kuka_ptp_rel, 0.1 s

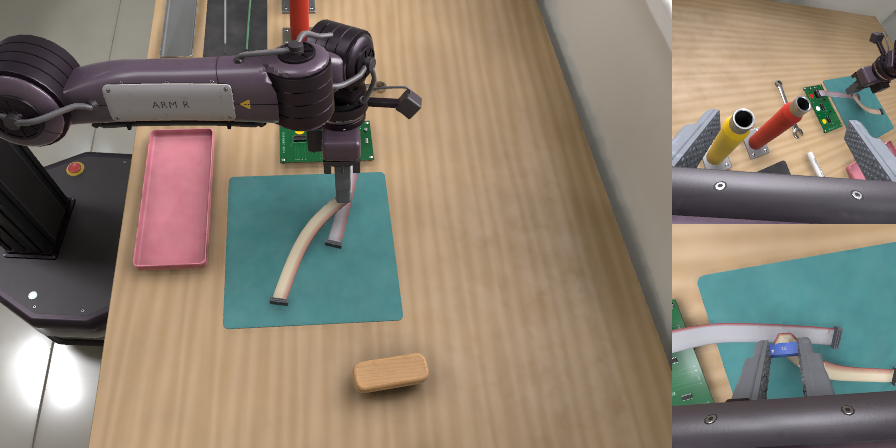R joints 48 5 -13 47 -53 -92 -124, 651 -212 50, 8 -25 -97, 2 -97 25, 24. L joints 6 55 11 123 -67 -8 -80, 517 226 266, 63 -54 -56, -37 -84 39, 110. Torso joints 746. Camera 633 -629 693, 1 48 -87, 100 4 3

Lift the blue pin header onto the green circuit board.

R: PTP_REL {A1 -1.85, A2 0.39, A3 -0.67, A4 3.26, A5 1.20, A6 -0.12, A7 3.23}
R: GRIP(0.0)
